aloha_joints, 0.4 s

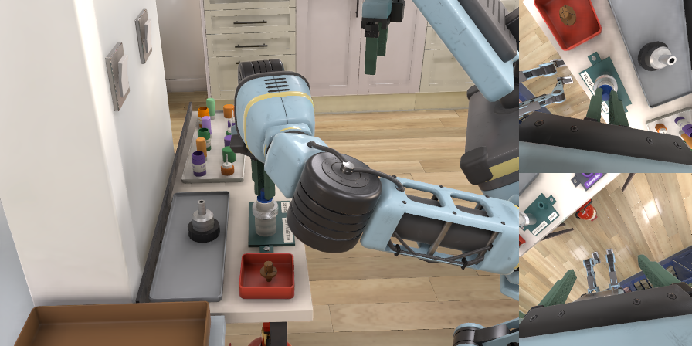R joints 163 31 -82 96 -52 111 -105, 411 -132 1131, 0 0 -100, 0 -100 0, 110. L joints 143 29 -92 87 -74 98 -51, 555 139 957, 0 0 -100, 94 -34 0, 13. Torso joints 285. Base. Camera 255 940 1477, 31 -81 -49, -94 -34 -3
[2.492, 0.500, -1.598, 1.518, -1.300, 1.708, -0.887, 0.12, 2.844, 0.536, -1.433, 1.678, -0.905, 1.941, -1.828, 1.00, 0.285, 0.000, 0.000, 0.000]

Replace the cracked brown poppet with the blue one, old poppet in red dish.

[2.487, 0.500, -1.599, 1.519, -1.300, 1.707, -0.886, 0.55, 2.844, 0.536, -1.432, 1.678, -0.905, 1.941, -1.828, 1.00, 0.285, 0.000, 0.000, 0.000]
